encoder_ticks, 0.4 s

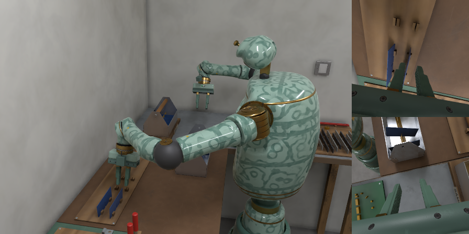R joints 79 76 -67 109 147 -104 -34, 402 -314 191, -9 47 -88, 99 17 -1, 38. L joints 83 51 -83 91 109 -115 -2, 518 345 84, 1 22 -98, -99 -15 -5, 22. Torso joints 337. Base. Camera -59 1295 786, 33 -87 -37, -93 -36 1
2951,2915,1283,3290,3721,865,1658,38,2989,2624,1106,3088,3291,736,2024,22,337,0,0,2048

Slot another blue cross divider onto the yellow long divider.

2952,2915,1283,3290,3721,865,1658,38,2967,2624,1110,3070,3262,763,1996,22,337,0,0,2048
